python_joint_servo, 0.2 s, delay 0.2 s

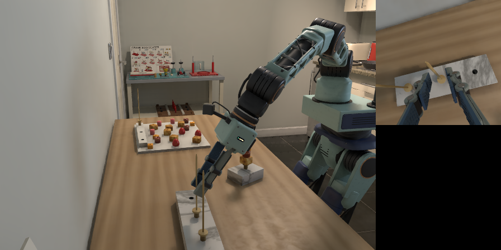R joints -52 66 -18 46 -10 47 54, 661 474 126, 53 -1 -85, -2 -100 1, 32. Torso joints 405. Base. Camera 794 1160 504, -14 -94 -31, -99 15 -1
arm.servo_j([-0.900, 1.154, -0.310, 0.808, -0.174, 0.823, 0.936])
arm.gripper.move(0.032)
torso.move(0.405)
base.move(0.000, 0.000, 0.000)

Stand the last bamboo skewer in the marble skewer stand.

arm.servo_j([-0.973, 0.924, -0.354, 1.225, -0.203, 0.652, 0.980])
arm.gripper.move(0.034)
